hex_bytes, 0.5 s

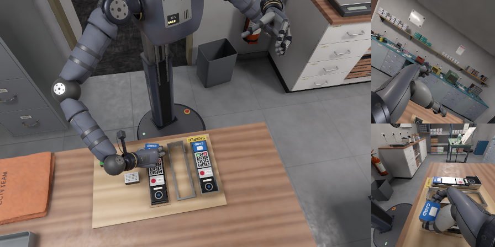R -132 928 470, -1 79 61, 100 0 1, 52, tips 15 12 125, 24 79 125, 6 79 126, -10 43 56, -22 42 51. L 223 458 589, -68 23 -70, -66 24 72, 96, tips 15 12 123, 21 -106 124, 4 -106 125, -13 -107 122, -28 -104 102. Camera 1011, 1 84 54, 100 -1 0

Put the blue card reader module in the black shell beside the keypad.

79684788E9158056A99D77F28007F8800800800800800800800800800800800800800800800800800800000800800800800800800800800800800800800800800800
